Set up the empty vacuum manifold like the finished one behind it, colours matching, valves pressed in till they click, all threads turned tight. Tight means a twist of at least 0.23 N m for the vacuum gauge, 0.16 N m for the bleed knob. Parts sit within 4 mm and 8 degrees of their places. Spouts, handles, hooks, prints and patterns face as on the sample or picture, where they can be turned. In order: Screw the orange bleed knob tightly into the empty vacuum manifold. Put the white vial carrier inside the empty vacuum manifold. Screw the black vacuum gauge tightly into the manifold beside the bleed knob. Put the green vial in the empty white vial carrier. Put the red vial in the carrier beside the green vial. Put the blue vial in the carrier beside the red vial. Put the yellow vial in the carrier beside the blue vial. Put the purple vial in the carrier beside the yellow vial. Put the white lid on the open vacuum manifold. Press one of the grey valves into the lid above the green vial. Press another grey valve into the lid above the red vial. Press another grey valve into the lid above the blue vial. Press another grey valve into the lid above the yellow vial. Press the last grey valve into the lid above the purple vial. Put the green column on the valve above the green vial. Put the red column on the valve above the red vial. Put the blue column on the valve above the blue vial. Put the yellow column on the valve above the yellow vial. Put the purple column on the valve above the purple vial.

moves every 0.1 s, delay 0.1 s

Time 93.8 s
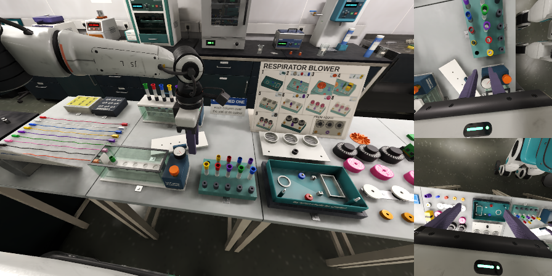C545 R603538277500600500401500515128e631505216 L491594331499600500487500401032e419513305 E509546

L558508501
L552514501e550509503
L543519501
L525519501
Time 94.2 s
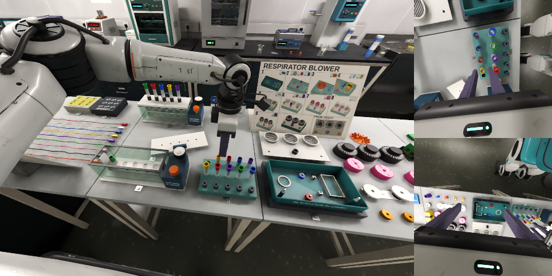C545 R603538277500600500401500515128e631505216 L515598331499600500487499401032e443517309 E509546

L509516502
L501510502
hold
hold
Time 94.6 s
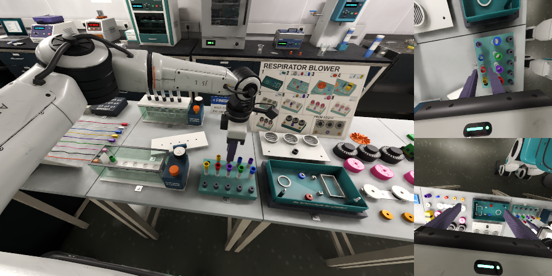C545 R603538277500600500401500515128e631505216 L520604332499600500487500401032e451521309 E509546

hold
L499507500
L499515500
L499519500
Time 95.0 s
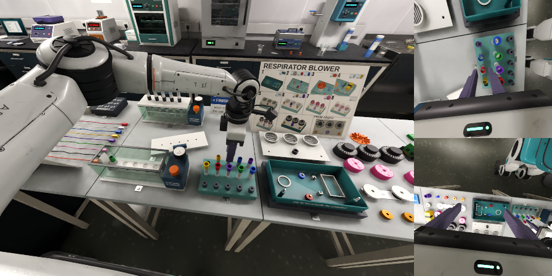C545 R603538277500600500401500515128e631505216 L520606332499600500487500401032e450521309 E509546

L500517501500500500481
L500510500
L500503500
hold
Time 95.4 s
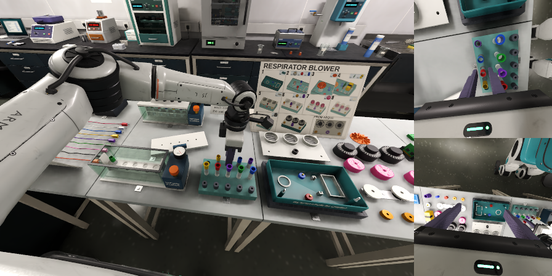C545 R603538277500600500401500515128e631505216 L520612332499600500487500401026e451525310 E509546

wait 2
L500499500
L500492500
L500482500
L498467500
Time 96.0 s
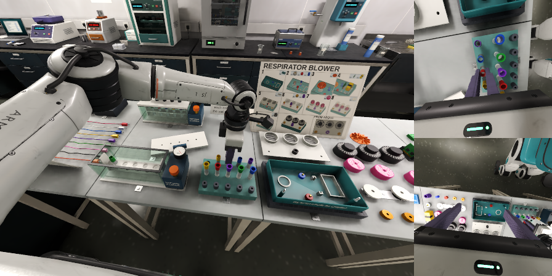C545 R603538277500600500401500515128e631505216 L520611332499600500487500401015e451524310 E509546

L494454500
L481449499
L468452499
L455462499e456476493
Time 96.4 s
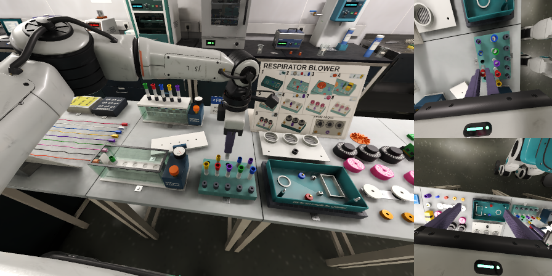C545 R603538277500600500401500515128e631505216 L516593332500600501487500401015e445515308 E509546

L445473498
L440483498
L439491498
L438497498
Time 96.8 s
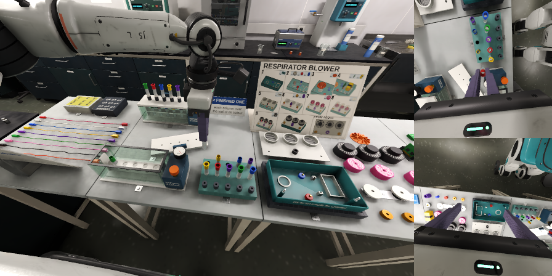C545 R603538277500600500401500515128e631505216 L493579331500600501487501401015e423507304 E509546

L437501499e447504479
L436504499
L437506498
L438508498
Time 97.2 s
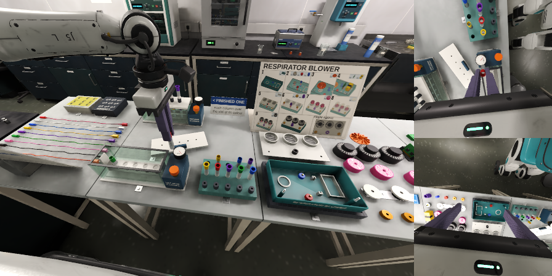C545 R603538277500600500401500515128e631505216 L466579330500600501487501401015e399510295 E509546

L439510498
L440513498e464515467
L442518498
L450525499
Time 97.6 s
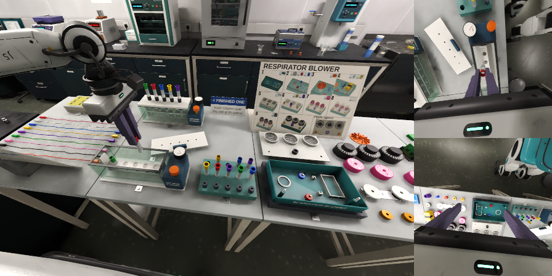C545 R603538277500600500401500515128e631505216 L439584329500600500487500401015e381517281 E509546

L460531499
L477528500
L492520500
L500510500
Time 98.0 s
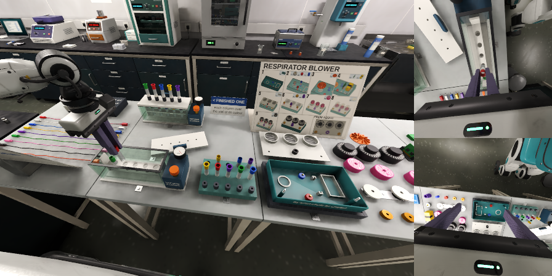C545 R603538277500600500401500515128e631505216 L422596328500600500487500401015e373525271 E509546

L501503500
hold
hold
L500503500
L499507500
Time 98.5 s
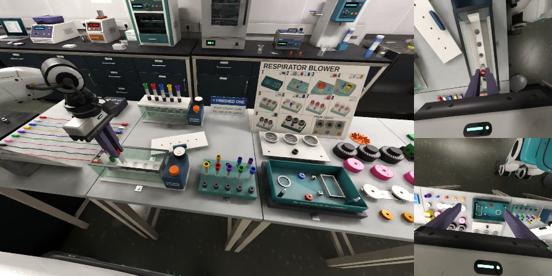C545 R603538277500600500401500515128e631505216 L421598328499600500487500401015e373526271 E509546

L499511500
L500513501
L500518500
L500521500
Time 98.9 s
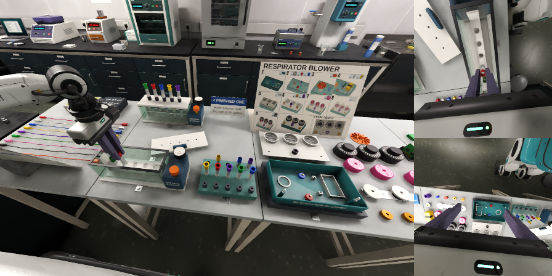C545 R603538277500600500401500515128e631505216 L421603328499600500487500401015e373527272 E509546

L500517500
L500510500
L500505500
hold
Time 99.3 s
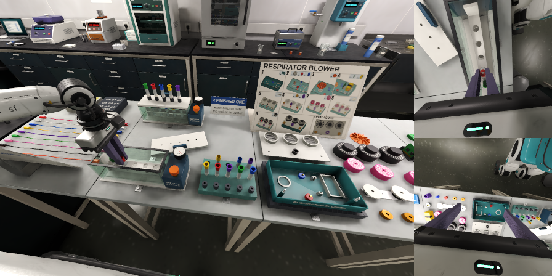C545 R603538277500600500401500515128e631505216 L421610328499600500487500401015e373528273 E509546

hold
hold
L500501500500500500510
hold
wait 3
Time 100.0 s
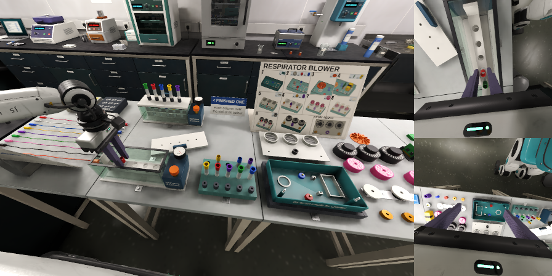C545 R603538277500600500401500515128e631505216 L421610328499600500487500401025e373528273 E509546

L500499500
L500495500
L500489500
L506480500500500500507e502492502
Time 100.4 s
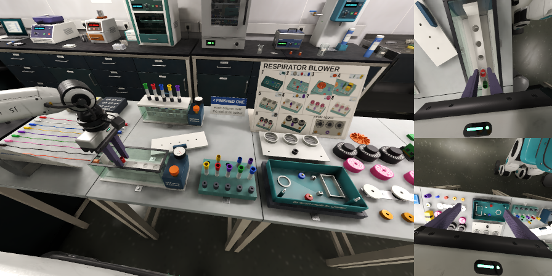C545 R603538277500600500401500515128e631505216 L421609328499600500487500401025e373528273 E509546

L518471500e506488508
L533471501e513485517
L548480501e522483527
L557488501e529485533
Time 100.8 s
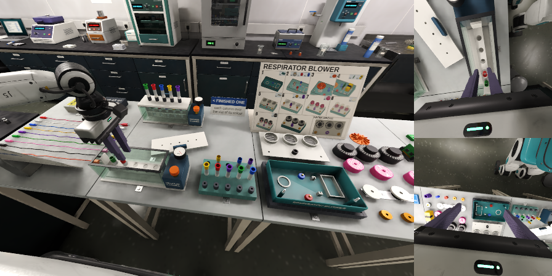C545 R603538277500600500401500515128e631505216 L429599329499600500487500401032e376524276 E509546

L560492501e535487535
L560495500e538488533
L560496501e540489530
L560497501e544491528
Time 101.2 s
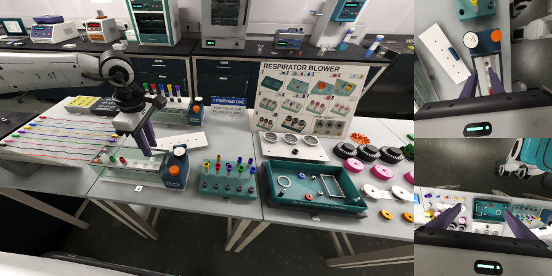C545 R603538277500600500401500515128e631505216 L455595329499600500487500401032e391517291 E509546

L560498501e547494525
L560498501e550496522
L559499501e550498518
L559501501e551499514
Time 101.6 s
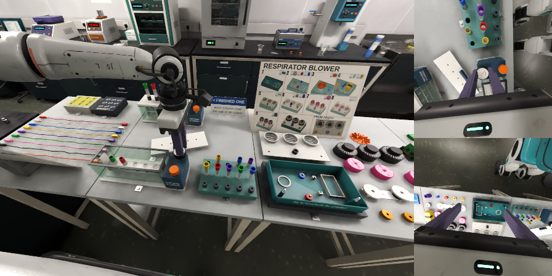C545 R603538277500600500401500515128e631505216 L481593330499600500487500401032e413514303 E509546

L560502501
L560503501
L559506501
L555511501
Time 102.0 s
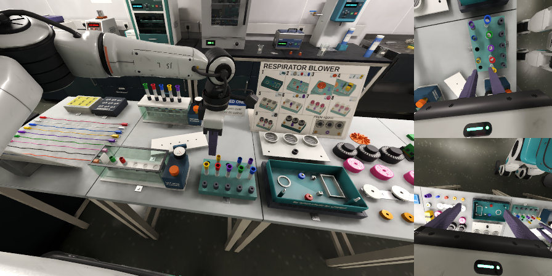C545 R603538277500600500401500515128e631505216 L507594330499600499487499401032e437515309 E509546

L549517501
L535520501
L517519501
L504513502
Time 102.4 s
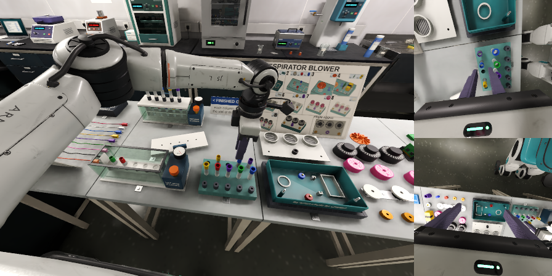C545 R603538277500600500401500515128e631505216 L528601330499600499487499401032e459522308 E509546

L499506502
hold
L500500500
hold
